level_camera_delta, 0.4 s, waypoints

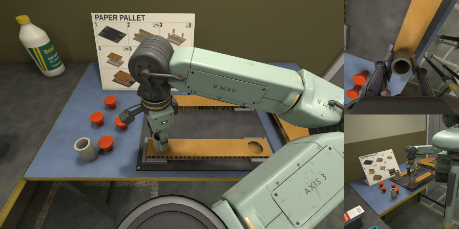R -34 408 268, 0 100 0, 38 0 -92, 42. Base. Head 0 49. Camera 495, 0 75 66, 100 0 0

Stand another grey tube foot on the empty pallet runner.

R500500500500500500516 B500500500 E500500
